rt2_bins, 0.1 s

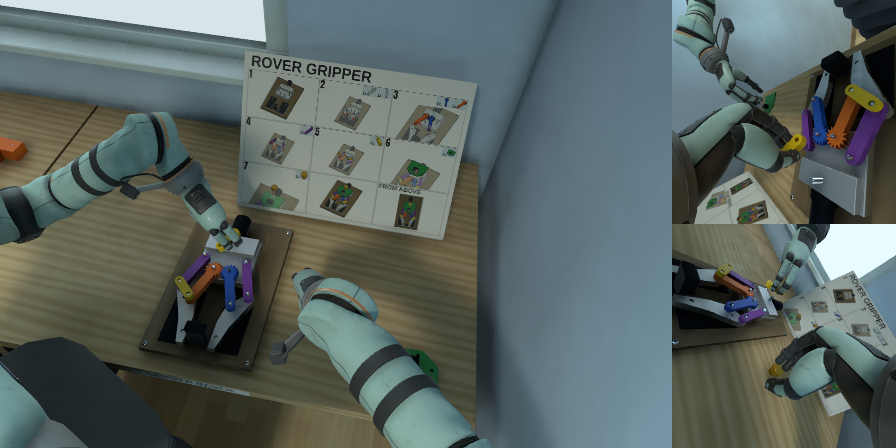R 426 -153 106, 11 2 -99, 55 83 8, 21, tips 13 23 104, 17 56 105, 3 56 105. L 445 44 102, 24 -11 -97, 20 98 -6, 10, tips 13 -29 104, 17 -51 105, 3 -52 105. Base. Camera 132 -392 785, 52 35 -78, 60 -80 4

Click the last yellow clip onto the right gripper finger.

0 128 128 128 128 128 128 187 128 128 128 128 128 128 128 128 128 117 114 127 135 141 120 255 128 128 128 128 128 128 128 128 128 128 128 128
